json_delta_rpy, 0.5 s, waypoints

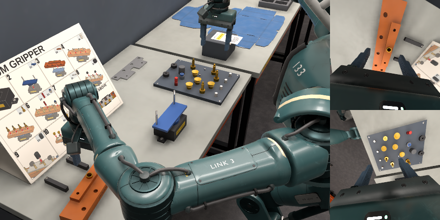R 426 -278 169, 0 0 -100, 100 0 0, 74. L 523 291 65, 0 -1 -100, 99 13 0, 80. Base. Camera 75 758 699, 37 -71 -60, -89 -46 0

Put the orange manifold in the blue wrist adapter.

{"right": {"position": {"x": 0.0, "y": 0.0, "z": 0.5}}, "left": {"position": {"x": -4.2, "y": 4.6, "z": -59.4}, "rotation": {"roll": 0.1, "pitch": -0.1, "yaw": 0.0}}, "base": {"forward": -0.1, "left": -0.1, "turn_left": 0.0}}
